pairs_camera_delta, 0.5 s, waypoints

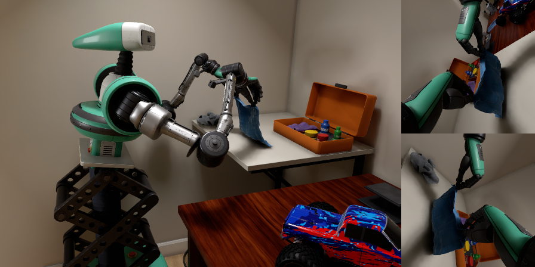R 214 -132 1391, 47 78 42, 20 -56 80, 0, tips 16 44 125, 21 58 126, 3 50 127, -13 47 122, -27 49 110. L 160 -181 1537, 41 81 42, -79 8 61, 0, tips 15 -44 125, 21 -56 126, 4 -48 126, -13 -47 121, -28 -49 109. Base. Camera 498, 1 -95 -31

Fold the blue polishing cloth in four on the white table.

R: position x=-23 y=-54 z=-26 rotation rx=+4.7 ry=+5.5 rz=-3.1 thumb thumb_x=+0 thumb_y=+11 thumb_z=-4 index index_x=-1 index_y=-6 index_z=-2 middle middle_x=+1 middle_y=-6 middle_z=-3 ring ring_x=+0 ring_y=+0 ring_z=+0 little little_x=+0 little_y=+0 little_z=+0 | L: position x=-25 y=-54 z=-28 rotation rx=-2.2 ry=-5.5 rz=-7.3 grip=+1 thumb thumb_x=+1 thumb_y=-11 thumb_z=-4 index index_x=-1 index_y=+8 index_z=-2 middle middle_x=+0 middle_y=+4 middle_z=-2 ring ring_x=+0 ring_y=+0 ring_z=+0 little little_x=+0 little_y=-1 little_z=+0 | base forward=+0 left=+0 turn_left=+0.0
